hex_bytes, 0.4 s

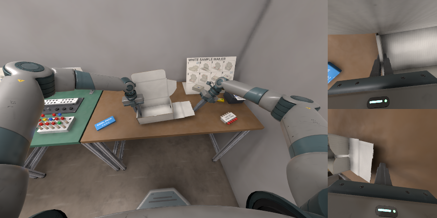R 243 625 566, -50 87 -6, 86 50 11, 0. L -180 618 516, 10 99 2, 99 -11 12, 9. Base. Head -4 47. Camera 645, 0 74 67, 100 0 0

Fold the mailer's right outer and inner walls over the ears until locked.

80164E83680580C810FFF80980F80088880C804F73800800800800800
